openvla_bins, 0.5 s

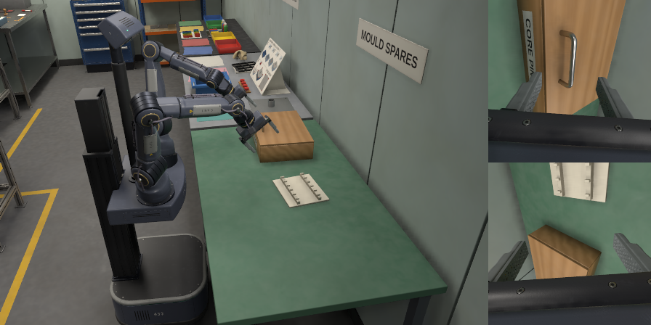R 80 -89 1587, 54 52 66, -76 64 11, 110. L 21 -251 1917, 70 58 42, 71 -63 -30, 69. Base. Camera 948, -2 -86 -51

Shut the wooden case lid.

128 128 128 128 128 128 255 94 107 115 128 128 128 254 128 128 128
